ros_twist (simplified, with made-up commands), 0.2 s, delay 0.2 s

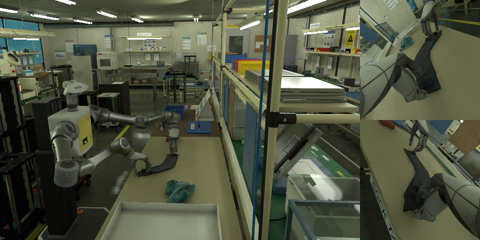R 529 -207 823, 6 4 -100, 85 52 7, 46, tips 14 20 134, 24 84 135, 6 80 135, -11 81 131. L 698 78 849, 1 -8 -100, -4 100 -8, 48, tips 13 -18 134, 25 -82 135, 7 -82 135, -11 -78 132. Base. Camera 839 -1691 1560, -5 96 -27, 100 4 -1

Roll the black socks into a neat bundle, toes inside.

right_twist: {linear: {x: 0.002, y: 0.003, z: 0.022}, angular: {x: 0.00, y: 0.00, z: 0.00}}
right_gripper: {position: 0.044}
right_thumb: {thumb_x: 0.000, thumb_y: 0.000, thumb_z: 0.000}
right_index: {index_x: 0.000, index_y: 0.000, index_z: 0.000}
right_middle: {middle_x: 0.000, middle_y: 0.000, middle_z: 0.000}
right_ring: {ring_x: 0.000, ring_y: 0.000, ring_z: 0.000}
left_twist: {linear: {x: -0.002, y: 0.059, z: 0.168}, angular: {x: 0.00, y: 0.00, z: 0.00}}
left_gripper: {position: 0.044}
left_thumb: {thumb_x: 0.000, thumb_y: 0.000, thumb_z: 0.000}
left_index: {index_x: 0.000, index_y: 0.000, index_z: 0.000}
left_middle: {middle_x: 0.000, middle_y: 0.000, middle_z: 0.000}
left_ring: {ring_x: 0.000, ring_y: 0.000, ring_z: 0.000}
cmd_vel: {linear: {x: 0.000, y: 0.000}, angular: {z: 0.00}}
